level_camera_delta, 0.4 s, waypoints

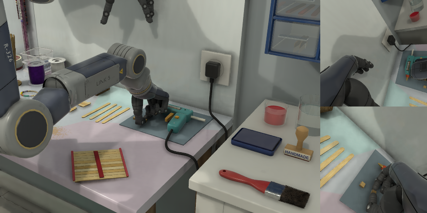R -33 480 910, 0 100 0, 45 0 89, 0, tips 17 35 106, 19 56 107, 7 44 71, -10 40 64, -21 39 57. L -83 230 1011, 0 100 0, -97 0 -22, 96, tips 15 12 123, 21 -106 124, 4 -106 125, -13 -107 122, -28 -104 102. Camera 1199, 0 43 90, 100 -1 0

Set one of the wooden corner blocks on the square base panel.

R500477501500500500499t501502499i500497499m500500495r500501496l500501497 L500500500500500500500
